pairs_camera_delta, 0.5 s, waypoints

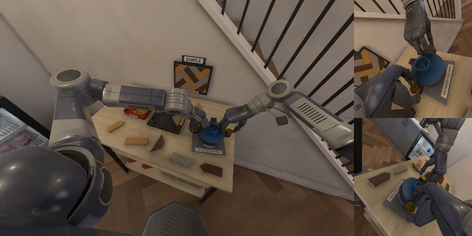R 242 58 548, 0 68 73, -100 -3 3, 31, tips 15 23 125, 23 70 126, 6 70 126, -10 40 66, -21 39 59. L 89 45 561, 0 69 73, -73 49 -47, 32, tips 15 -23 125, 24 -70 126, 6 -70 125, -10 -40 65, -21 -39 59. Base. Head 20 47. Camera 557, 0 -68 -73

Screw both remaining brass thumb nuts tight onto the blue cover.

R: position x=+0 y=+0 z=+0 rotation rx=-0.1 ry=-30.6 rz=-33.3 grip=-13 thumb thumb_x=+0 thumb_y=+4 thumb_z=+0 index index_x=+0 index_y=-8 index_z=+0 middle middle_x=+0 middle_y=-8 middle_z=+0 little little_x=+0 little_y=+0 little_z=+0 | L: position x=+1 y=-1 z=+1 rotation rx=+0.2 ry=-31.3 rz=-33.3 grip=-22 thumb thumb_x=+0 thumb_y=-5 thumb_z=+0 index index_x=+0 index_y=+8 index_z=+0 middle middle_x=+0 middle_y=+7 middle_z=+0 ring ring_x=+0 ring_y=+0 ring_z=+0 little little_x=+0 little_y=+0 little_z=+0 | base forward=+0 left=+0 turn_left=+0.0 | head pan=-0.1 tilt=+0.0
